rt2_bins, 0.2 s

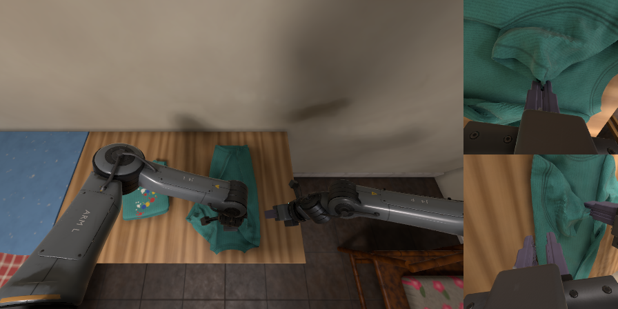R 291 -149 96, 0 47 -88, -14 88 46, 18. L 278 8 43, 0 3 -100, -100 0 0, 3. Base. Head 0 66. Camera 220 0 815, 41 0 -91, 0 -100 0

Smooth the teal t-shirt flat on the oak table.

0 128 128 128 128 128 128 205 127 134 125 134 128 128 242 128 128 128 128 128
